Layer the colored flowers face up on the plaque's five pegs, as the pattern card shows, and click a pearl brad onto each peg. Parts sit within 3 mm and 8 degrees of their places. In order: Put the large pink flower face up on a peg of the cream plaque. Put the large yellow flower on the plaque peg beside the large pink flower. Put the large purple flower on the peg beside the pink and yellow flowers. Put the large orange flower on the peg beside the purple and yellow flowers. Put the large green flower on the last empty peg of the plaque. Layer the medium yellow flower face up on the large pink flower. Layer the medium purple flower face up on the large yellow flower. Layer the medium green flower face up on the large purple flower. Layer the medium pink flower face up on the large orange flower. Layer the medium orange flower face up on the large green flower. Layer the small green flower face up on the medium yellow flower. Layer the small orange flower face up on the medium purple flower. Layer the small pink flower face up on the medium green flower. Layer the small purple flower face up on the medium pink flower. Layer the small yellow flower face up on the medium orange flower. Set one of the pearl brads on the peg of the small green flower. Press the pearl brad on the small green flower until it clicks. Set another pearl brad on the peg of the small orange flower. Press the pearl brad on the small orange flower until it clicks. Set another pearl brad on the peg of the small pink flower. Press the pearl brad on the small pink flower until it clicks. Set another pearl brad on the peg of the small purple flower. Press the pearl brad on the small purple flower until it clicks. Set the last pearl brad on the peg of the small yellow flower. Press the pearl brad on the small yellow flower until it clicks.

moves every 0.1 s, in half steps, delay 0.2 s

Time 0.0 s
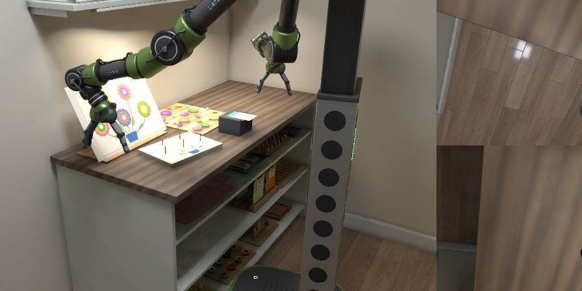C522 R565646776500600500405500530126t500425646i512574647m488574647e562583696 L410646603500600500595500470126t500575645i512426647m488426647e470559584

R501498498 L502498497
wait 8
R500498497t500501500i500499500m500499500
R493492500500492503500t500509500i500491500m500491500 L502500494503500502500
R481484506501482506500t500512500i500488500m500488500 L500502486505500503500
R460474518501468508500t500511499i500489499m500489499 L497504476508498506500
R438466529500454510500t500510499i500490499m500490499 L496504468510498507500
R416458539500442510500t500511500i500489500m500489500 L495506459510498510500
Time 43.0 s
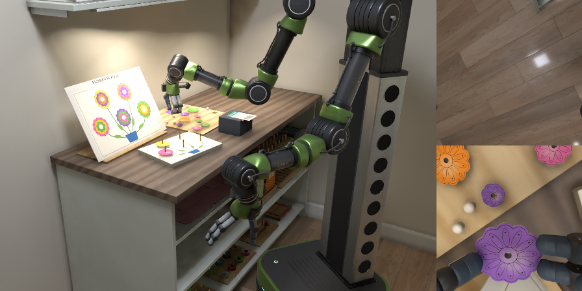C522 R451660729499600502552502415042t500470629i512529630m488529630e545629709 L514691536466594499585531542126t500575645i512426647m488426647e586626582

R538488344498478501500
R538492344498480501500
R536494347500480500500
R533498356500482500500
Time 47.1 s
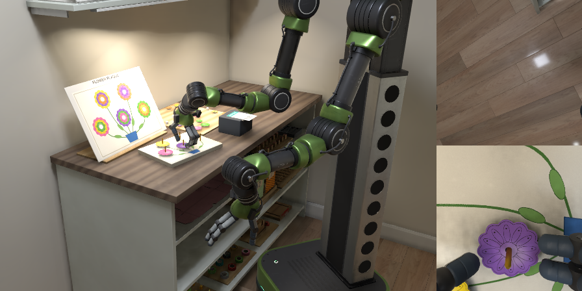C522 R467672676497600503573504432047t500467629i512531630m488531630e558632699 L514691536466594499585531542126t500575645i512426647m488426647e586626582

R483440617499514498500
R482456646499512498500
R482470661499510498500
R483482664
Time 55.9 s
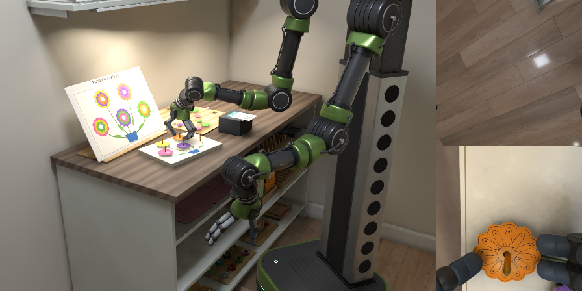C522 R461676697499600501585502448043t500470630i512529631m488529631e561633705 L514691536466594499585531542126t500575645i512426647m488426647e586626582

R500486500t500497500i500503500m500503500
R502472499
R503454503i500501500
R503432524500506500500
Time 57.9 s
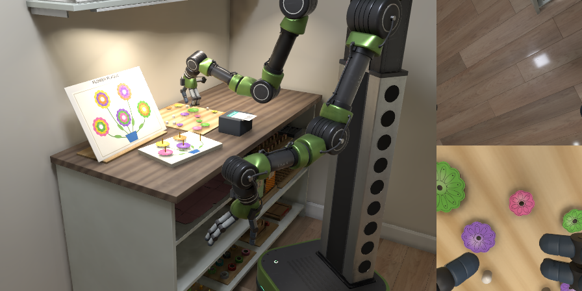C522 R466666781500600500552500415048t500467629i512532631m488532631e548628725 L514691537466594499585531542126t500575645i512426647m488426647e586626582

R505534563501514502500
R503522532
R504510513502504499500
hold
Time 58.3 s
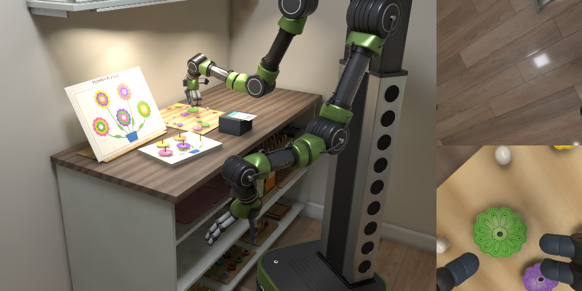C522 R467673797500600499543499410048t500467629i512532631m488532631e545626731 L514691537466594498585531542126t500575645i512426647m488426647e586626582

hold
hold
hold
hold
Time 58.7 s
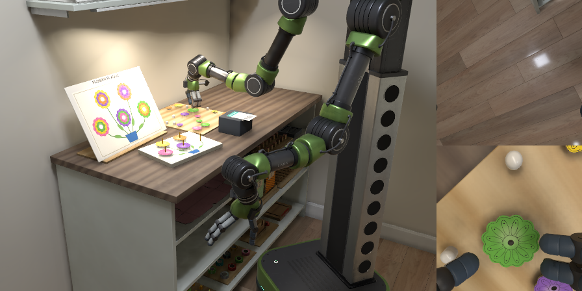C522 R468674798500600500542500409048t500467629i512532631m488532631e545625731 L514691537466594499585531542126t500575645i512426647m488426647e586626582

hold
R501498498
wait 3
R506506498
R508516498
R508522498
R506522498
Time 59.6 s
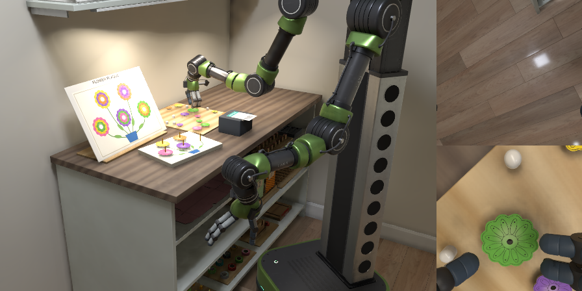C522 R468674798500600500543500409048t500467629i512532631m488532631e545626731 L514691537466594498585531542126t500575645i512426647m488426647e586626582

R504518499
R504512499
R502506499
hold
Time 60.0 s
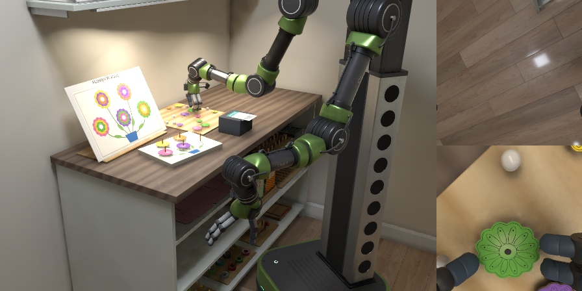C522 R468678797500600500543500410048t500467629i512532631m488532631e546626731 L514691537466594498585531542126t500575645i512426647m488426647e586626582

R502500499
hold
hold
Rt500505500i500495500m500495500
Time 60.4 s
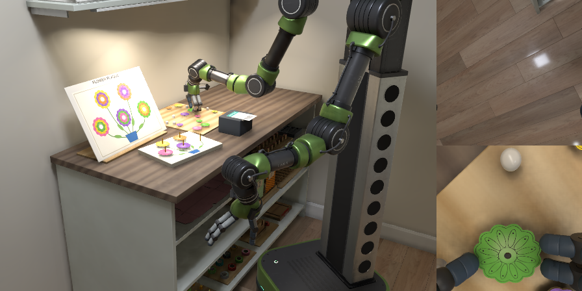C522 R468679797500600500542500409048t500467629i512532631m488532631e546626731 L514691537466594498585531542126t500575645i512426647m488426647e586626582

hold
Rt500505500i500495500
Rt500501499i500499499m500499499
Rt500503498i500498499m500498499
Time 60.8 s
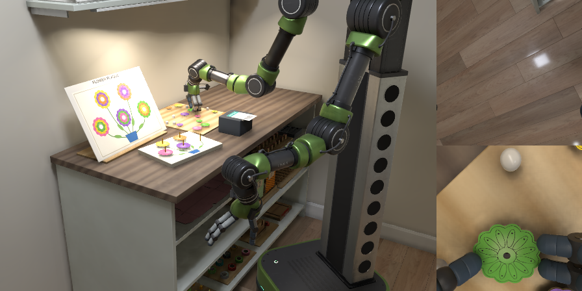C522 R468679797500600500543500409042t500470630i512529631m488529631e546626731 L514691537466594499585531542126t500575645i512426647m488426647e586626582

Rt500504498
hold
hold
R503480495
R504462484
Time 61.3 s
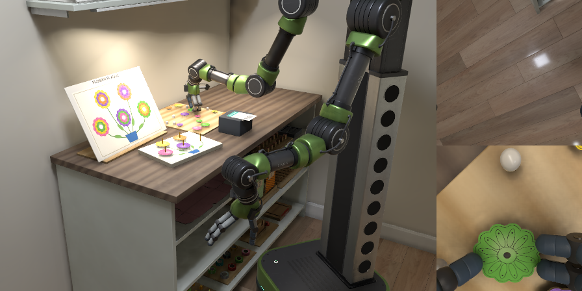C522 R468679797500600500543500409042t500470629i512529631m488529631e546626731 L514691537466594499585531542126t500575645i512426647m488426647e586626582

R506448453501496502500
R508446417501494502500
R510450379500492500500
R514454355500492500500
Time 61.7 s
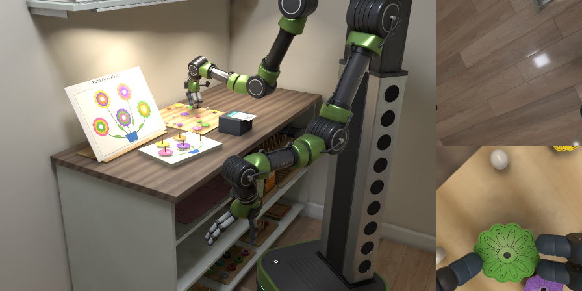C522 R469672791499600500544501410042t500470629i512529631m488529631e548628727 L514691537466594498585531542126t500575645i512426647m488426647e586626582

R514460342500492500500
R516464340500494500500
R515466338500494500500
R517470337500494500500
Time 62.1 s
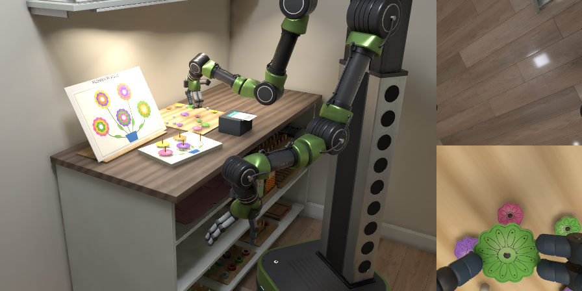C522 R471665767499600501548502412042t500470629i512529631m488529631e556631717 L514691536466594498585531542126t500575645i512426647m488426647e586626582

R517474337500494500500
R517476337500494500500
R517480336500494500500
R517482336498492501500
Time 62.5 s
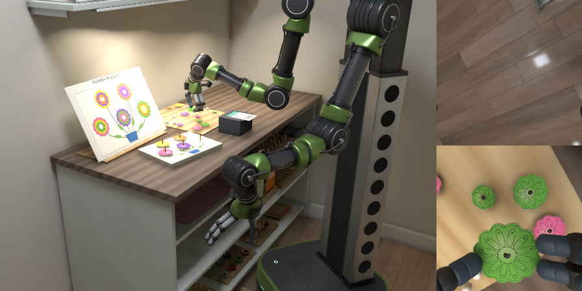C522 R473661740499600502551503414042t500470629i512529631m488529631e564633710 L514691536466594498585531542126t500575645i512426647m488426647e586626582

R517486336498492501500
R517488337498492501500
R518492350
R517498367499494498500
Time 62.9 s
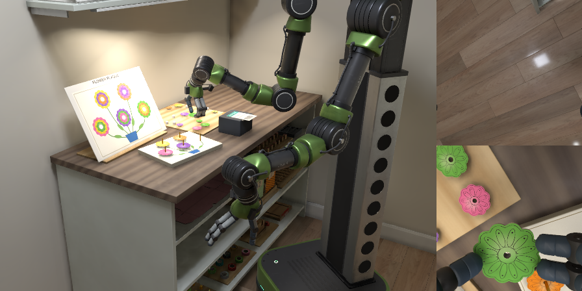C522 R476658713498600503554503416042t500470629i512529631m488529631e567633707 L514691536466594499585531542126t500575645i512426647m488426647e586626582

R513502397
R508506425500494500500
R505506457
hold
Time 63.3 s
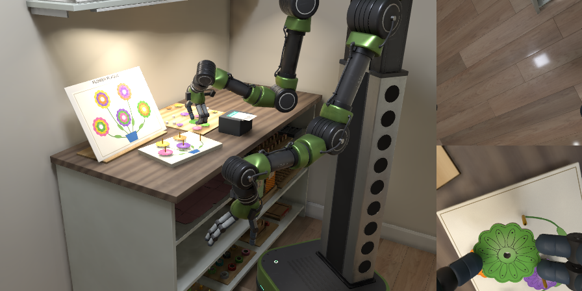C522 R478658693498600503557503418042t500470629i512529631m488529631e566633704 L514691536466594499585531542126t500575645i512426647m488426647e586626582

hold
hold
hold
hold
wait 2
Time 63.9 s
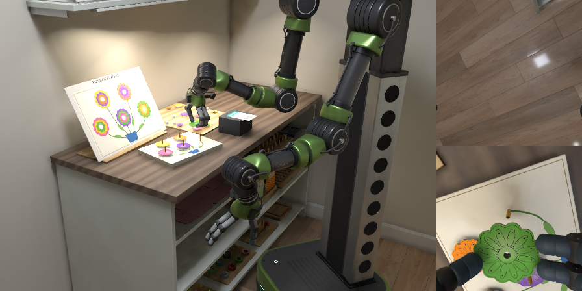C522 R479659691498600503558503418042t500470629i512529631m488529631e566633704 L514691536466594499585531542126t500575645i512426647m488426647e586626582

hold
R513514511
R524530518499500498500
R528538519
R523534514
R513528509
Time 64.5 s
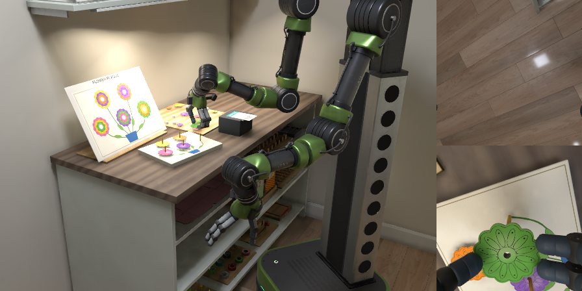C522 R481662693499600503558503418042t500470629i512529631m488529631e569634706 L514691536466594499585531542126t500575645i512426647m488426647e586626582

R507524504
R503520503
R501518502
R502528501
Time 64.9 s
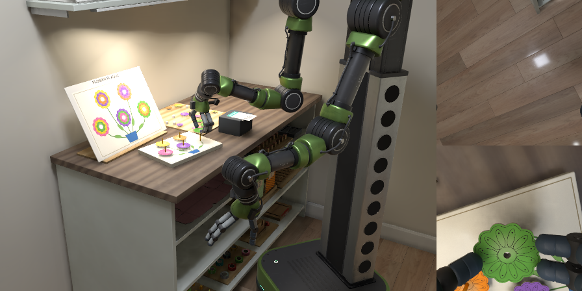C522 R483667694499600503558503418042t500470629i512529631m488529631e572634707 L514691536466594499585531542126t500575645i512426647m488426647e586626582

R502538501
R502544501t500503499i500497498
R502538501
R500524500
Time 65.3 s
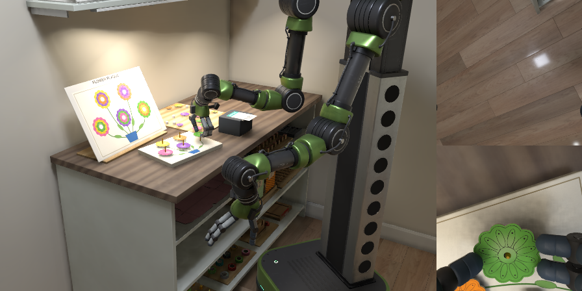C522 R483673694499600503558503418042t500470629i512529631m488529631e573634707 L514691536466594499585531542126t500575645i512426647m488426647e586626582

R500512500
hold
R501500502500500500500
hold
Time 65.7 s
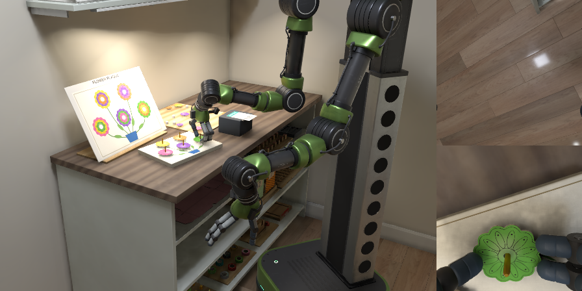C522 R483676694499600503558503418042t500470629i512529630m488529631e574634707 L514691536466594499585531542126t500575645i512426647m488426647e586626582

hold
R501498502t500502500i500499500m500499500
R501496502t500499500i500499500m500499500
R501494502t500498500i500502500m500501500
R501488502t500497500i500502500m500502500
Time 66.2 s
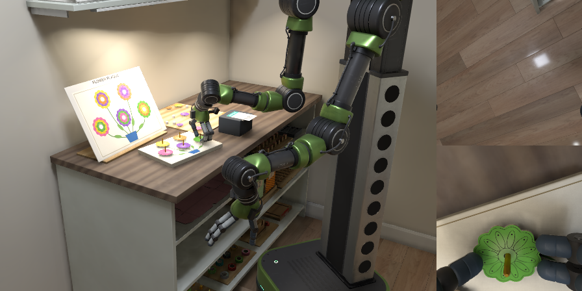C522 R483676694499600503558503418042t500470629i512529630m488530631e573634707 L514691536466594499585531542126t500575645i512426647m488426647e586626582

R502472501
R501454504498502501500
R494434522498508501500m500501500
R482424548498512501500i500501500
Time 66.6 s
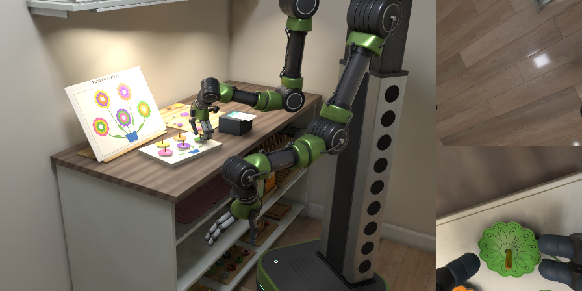C522 R483672694499600503557503418047t500468629i512531630m488531631e573634707 L514691536466594499585531542126t500575645i512426647m488426647e586626582

R466432588500518500500
R455450621500520500500
R448470643500520500500
R447484654500518500500
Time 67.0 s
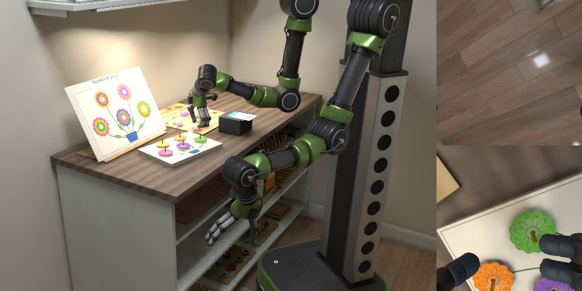C522 R478661705499600502550502414047t500468629i512532630m488532631e567633706 L514691536466594499585531542126t500575645i512426647m488426647e586626582

R446492656500518500500
R448498658500516500500
R450504657500514500500
R451508659502514501500
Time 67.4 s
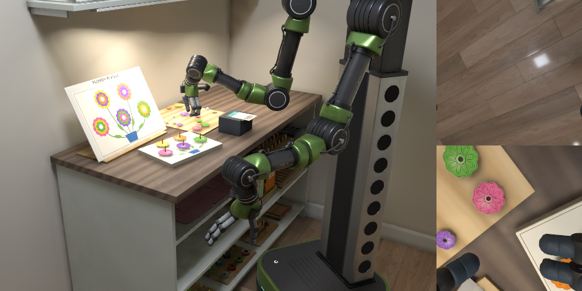C522 R469659731500600501541501409047t500467629i512532630m488532631e557632709 L514691536466594499585531542126t500575645i512426647m488426647e586626582

R453512658502512501500
R455514658502512501500
R457516657501510502500
R459518659501510502500
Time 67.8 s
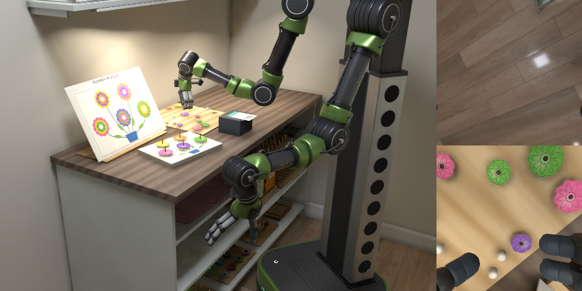C522 R460661757500600501534501406047t500467629i512532630m488532631e546629717 L514691536466594499585531542126t500575645i512426647m488426647e586626582

R461522658501508502500
R463526658502506499500
R465530657502504499500
R468532654501504502500
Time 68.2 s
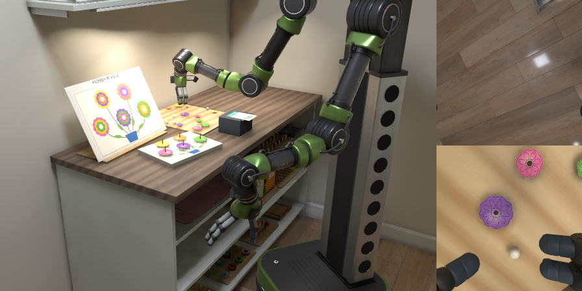C522 R453664783500600500529500404047t500467629i512532630m488532631e535622729 L514691537466594499585531542126t500575645i512426647m488426647e586626582

R476534644501502502500
R483534625
R491532594501498502500
R497530563
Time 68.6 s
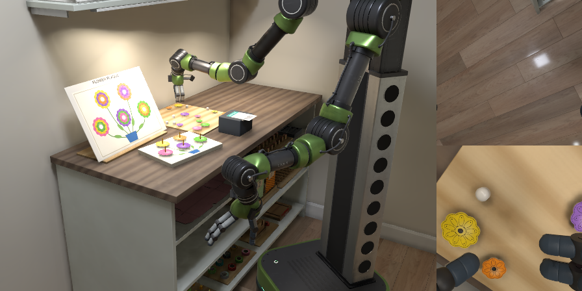C522 R448670808501600500528500404047t500467629i512532630m488532631e525611743 L514691537466594498585531542126t500575645i512426647m488426647e586626582

R499520534
hold
R501500502500498500500
R502498499
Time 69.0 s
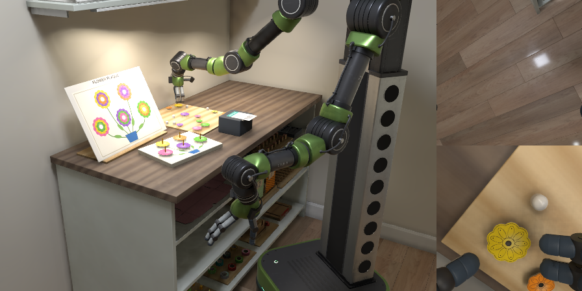C522 R448674816500600500528500404047t500467629i512532630m488532631e522605749 L514691537466594498585531542126t500575645i512426647m488426647e586626582

hold
hold
hold
hold
hold
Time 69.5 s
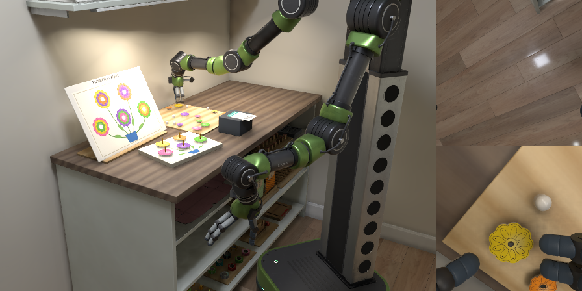C522 R448674816500600499529499404047t500467629i512532630m488532631e521605749 L514691537466594498585531542126t500575645i512426647m488426647e586626582

R503496497
hold
R503496497
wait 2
R503512497t500503501i500497501m500497500
R506526498t500502500i500498500m500498500
R506528498t500502500i500497500m500497500
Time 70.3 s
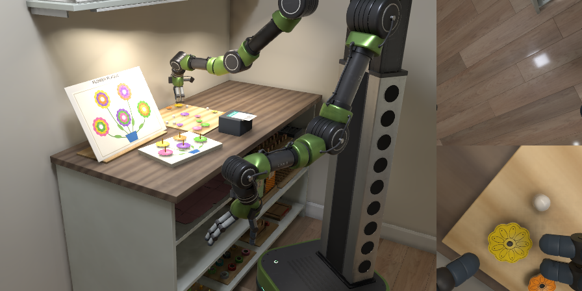C522 R448674816500600499529499404047t500468629i512532630m488532631e522605749 L514691537466594498585531542126t500575645i512426647m488426647e586626582

R504520499t500502499
R502508499502500501500t500501500i500500501m500499500
Ri500499500
hold
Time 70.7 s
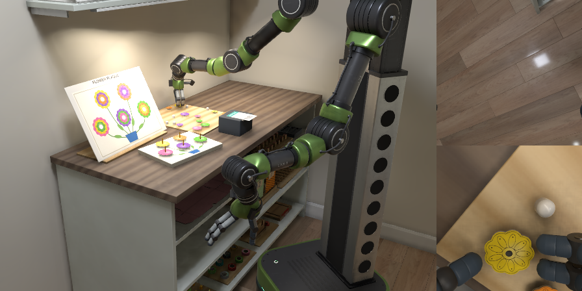C522 R448679816500600499529499404042t500470629i512529630m488529631e521604749 L514691537466594498585531542126t500575645i512426647m488426647e586626582

R504498499500500500500
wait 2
Rt500505500i500495500m500491500
Rm500490500
R501496498t500505500i500495500m500495500
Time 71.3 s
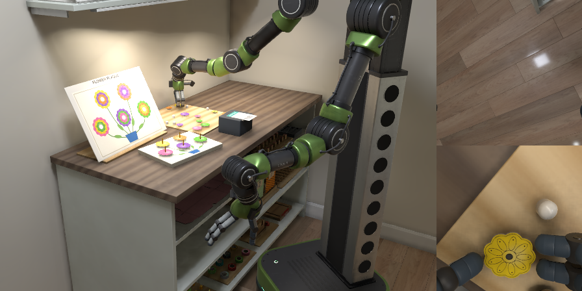C522 R448679816500600500529500404041t500471629i512528631m488529631e521604749 L514691537466594498585531542126t500575645i512426647m488426647e586626582

Rt500499500i500495500m500501500
Rt500501500i500499500m500499500
Rt500502499i500499499m500497499
Rt500504498m500496498
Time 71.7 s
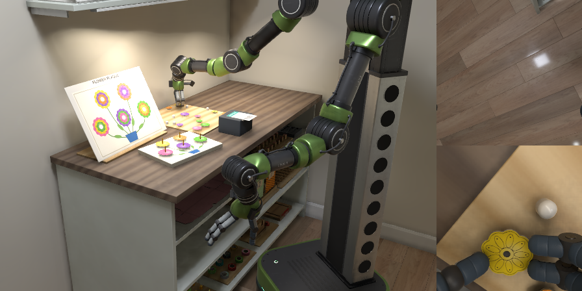C522 R448679816500600500529500404031t500475629i512522630m488523631e521604749 L514691537466594498585531542126t500575645i512426647m488426647e586626582

Rt500503499m500497499
Ri500499500
Ri500498500
Rt500503499
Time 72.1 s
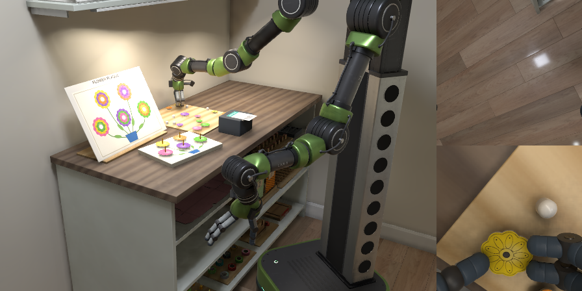C522 R448679816500600500529500404029t500476629i512522630m488521630e521604749 L514691537466594498585531542126t500575645i512426647m488426647e586626582

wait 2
R504480493
R503464482
R503450451501498502500
R504450416
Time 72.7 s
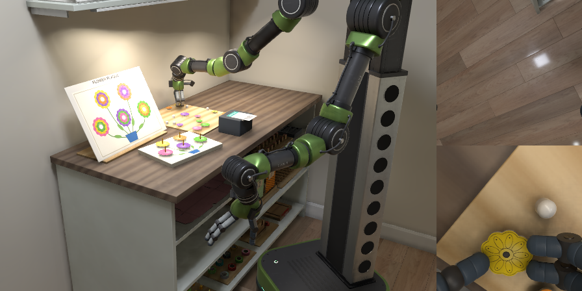C522 R448678816500600500529500404029t500476629i512522630m488521630e522606748 L514691537466594498585531542126t500575645i512426647m488426647e586626582

R504454381502496499500
R504458358
R505462345502496499500
R504466341
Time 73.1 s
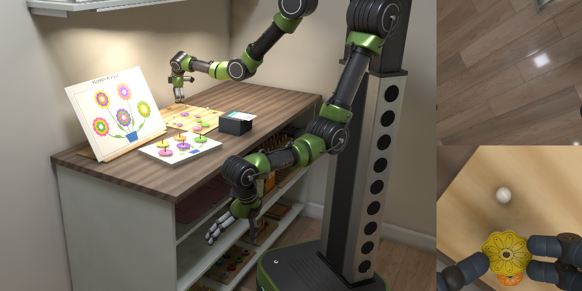C522 R448670802500600501530501405029t500476629i512522630m488521630e528616737 L514691537466594498585531542126t500575645i512426647m488426647e586626582

R506468341
R503472339498498501500
R503474339
R503478339500496500500
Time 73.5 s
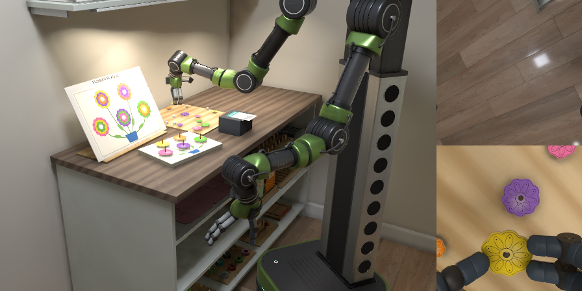C522 R449664776499600502532502405029t500476629i512522630m488521630e535623724 L514691537466594498585531542126t500575645i512426647m488426647e586626582

R503480339
R501482340
R501484338500498500500
R501484340499496498500
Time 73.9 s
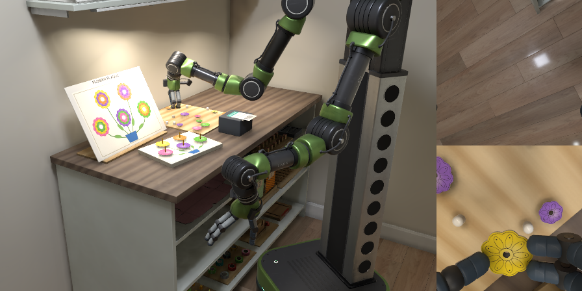C522 R449661749499600503533503406029t500476629i512522630m488521630e539626714 L514691537466594498585531542126t500575645i512426647m488426647e586626582

R503488339
R501488340498496501500
R501490338
R501492338498498501500
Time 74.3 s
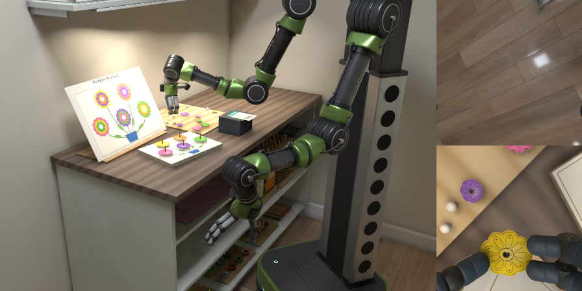C522 R449659722499600503535503406029t500476629i512522630m488521630e539626706 L514691536466594498585531542126t500575645i512426647m488426647e586626582

R501494340500498500500
R499498340500496500500
R499500340500496500500
R500502342
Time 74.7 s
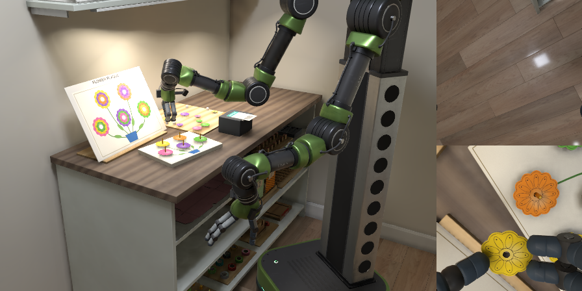C522 R449658695499600503536503407029t500476629i512522630m488521630e537624697 L514691536466594499585531542126t500575645i512426647m488426647e586626582

R499504353500496500500
R500506371
R499510401500496500500
R501510429
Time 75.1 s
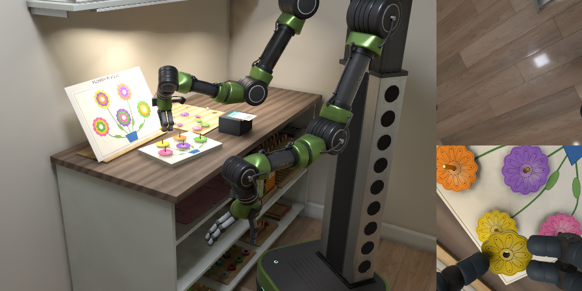C522 R448658669499600504538504408029t500476629i512522630m488521630e532620686 L514691536466594499585531542126t500575645i512426647m488426647e586626582

R501506460
hold
hold
hold
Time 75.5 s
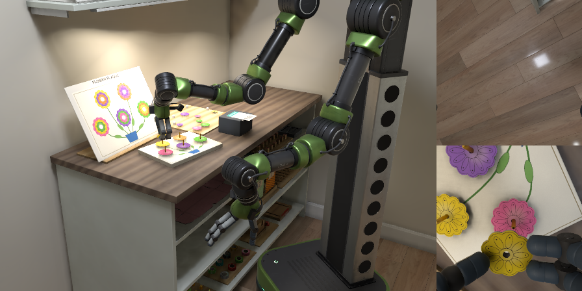C522 R448660657499600504540504408029t500476629i512522630m488521630e530618682 L514691536466594499585531542126t500575645i512426647m488426647e587626582

R501500502
hold
R505508503
R512520505
R517528508
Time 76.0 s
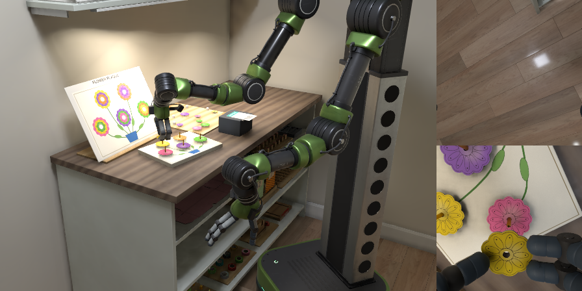C522 R448660657499600504540504408029t500476629i512522630m488521630e530618682 L514691536466594499585531542126t500575645i512426647m488426647e587626582

R516528506501500502500
R511524503
R507522502
R502518501
